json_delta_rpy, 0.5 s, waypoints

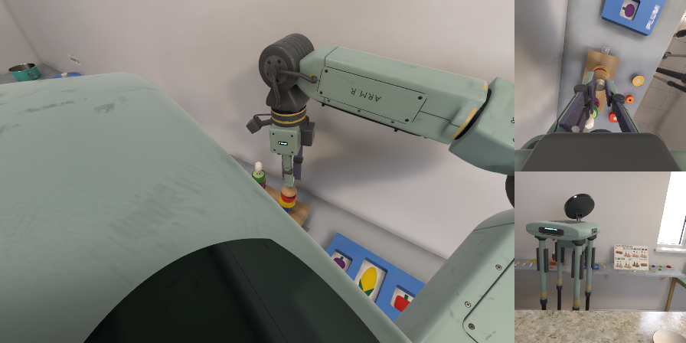R 469 328 175, 7 -10 -99, -82 -58 0, 16. Base. Camera 202 67 550, 40 59 -70, 83 -56 0

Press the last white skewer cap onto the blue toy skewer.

{"arm": {"rotation": {"roll": 0.0, "pitch": 0.1, "yaw": 0.8}, "grip": 0.00}, "base": {"forward": -0.1, "left": 0.1, "turn_left": 0.0}}
